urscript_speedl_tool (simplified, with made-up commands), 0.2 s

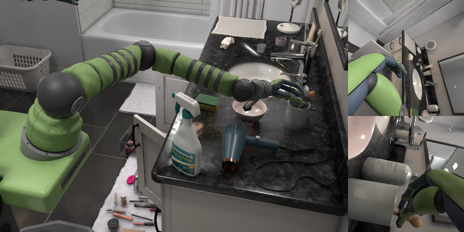R 469 697 1090, 91 33 -25, 32 -17 93, 15, tips 15 26 147, 24 55 144, 6 56 144. L -429 445 1429, 91 13 -39, -32 -36 -87, 118, tips 15 27 141, 23 -110 144, 6 -110 144. Camera 1678, 0 58 82, 100 -1 0

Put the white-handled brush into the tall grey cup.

right: speedl(in_tool([0.000, 0.000, 0.000, 0.00, 0.00, 0.00]), a=5)
right: rq_move(183)
right: set_thumb([0.000, -0.053, -0.001])
right: set_index([0.000, 0.060, 0.000])
right: set_middle([0.000, 0.054, 0.000])
left: speedl(in_tool([0.000, 0.000, 0.000, 0.00, 0.00, 0.00]), a=5)
left: rq_move(0)
left: set_thumb([0.000, 0.000, 0.000])
left: set_index([0.000, 0.000, 0.000])
left: set_middle([0.000, 0.000, 0.000])
